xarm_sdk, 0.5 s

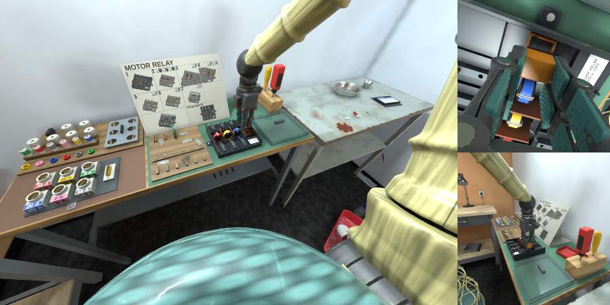R 649 -206 75, 0 0 -100, -98 -21 0, 27. Camera 127 -18 482, 66 -15 -74, -22 -98 0
arm.set_servo_cartesian([649.4, -206.3, 74.7, -179.9, 0.1, -78.2])
arm.set_gripper_position(202)

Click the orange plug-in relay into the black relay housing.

arm.set_servo_cartesian([648.8, -213.2, 56.9, -179.8, -0.2, -81.0])
arm.set_gripper_position(0)
